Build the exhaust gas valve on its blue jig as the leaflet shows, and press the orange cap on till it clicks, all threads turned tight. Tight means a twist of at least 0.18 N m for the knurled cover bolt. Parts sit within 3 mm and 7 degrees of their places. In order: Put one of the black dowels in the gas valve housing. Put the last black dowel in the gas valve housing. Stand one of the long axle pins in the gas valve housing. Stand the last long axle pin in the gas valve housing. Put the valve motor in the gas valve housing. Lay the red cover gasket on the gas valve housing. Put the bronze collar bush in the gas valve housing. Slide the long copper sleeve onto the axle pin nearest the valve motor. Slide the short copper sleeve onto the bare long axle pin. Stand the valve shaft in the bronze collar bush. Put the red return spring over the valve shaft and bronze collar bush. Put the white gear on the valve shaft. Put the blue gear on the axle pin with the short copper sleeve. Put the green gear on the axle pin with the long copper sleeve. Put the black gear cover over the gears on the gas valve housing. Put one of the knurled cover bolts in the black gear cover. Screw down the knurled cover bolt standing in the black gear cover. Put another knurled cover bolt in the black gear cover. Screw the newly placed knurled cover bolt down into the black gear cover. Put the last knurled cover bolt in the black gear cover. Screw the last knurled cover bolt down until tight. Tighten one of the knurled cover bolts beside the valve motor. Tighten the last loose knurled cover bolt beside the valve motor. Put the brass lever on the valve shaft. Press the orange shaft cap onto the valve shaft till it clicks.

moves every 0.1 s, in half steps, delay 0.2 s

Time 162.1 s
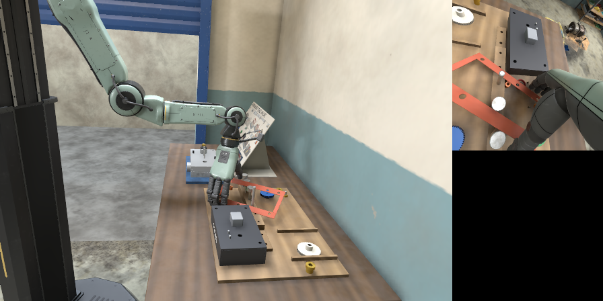C519 R514620492518592535459539418115t519481644i527631645m505632646r484632642e428543485

Rt500506503i500495503m500495503r500495503
Ri500495503m500495503r500495503
Rt500504502i500494503m500495502r500494501
Rt500505502i500494502m500495501r500494500
Rm500495500r500495500
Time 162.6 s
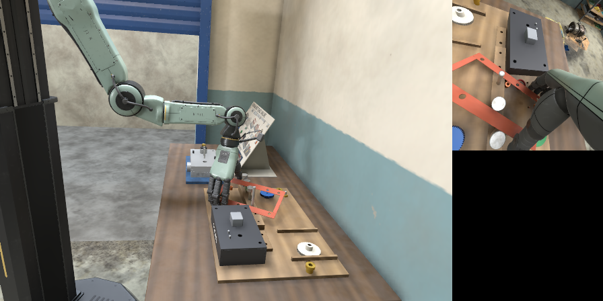C519 R514620492518592535459539418115t519485647i527628648m505628649r484628645e428543485

Rt501500500i500501500m500495500r500494500
Rt500501500i500498501m500501500r500499500
Rt500507502i500494501m500500501r500499500
Rt499514504i500491503m500498501r500498501
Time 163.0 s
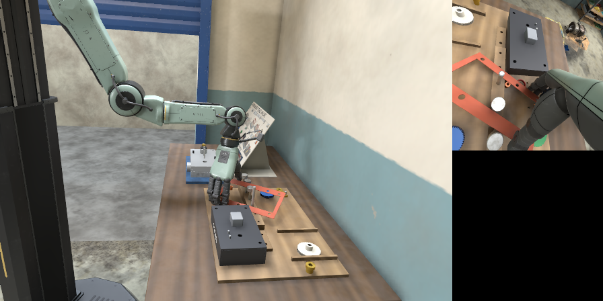C519 R514620491518592535459539418115t520486647i527624649m505622650r484622645e428543485

Rt499519504i500491502m500495500r500496501
hold
Rt501511503m500497500r500499500
Rt501504501i500495500m500497500
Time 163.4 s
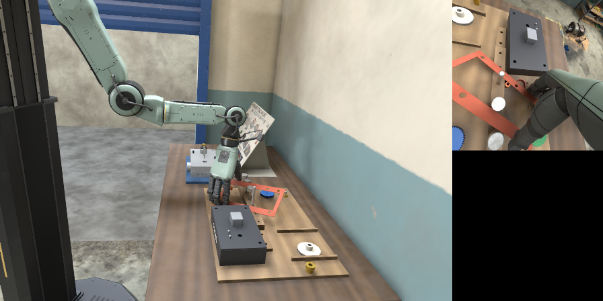C519 R514620491518592535459539418112t519490648i527622650m505621650r484619646e428543485

Rt500502501i500496500m500497500r500499500
R502500501t500503501i500495500
Rt500504501m500498500
Rt500504501i500494501r500499500
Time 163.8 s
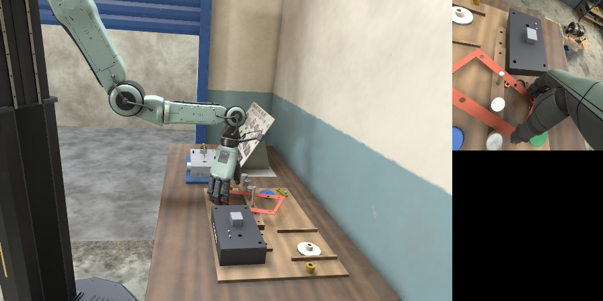C519 R514620491518592535459539418094t520503651i527615651m505616650r484618646e428543485

R500500500500500500500
Rr500499500
Rr500499500
hold
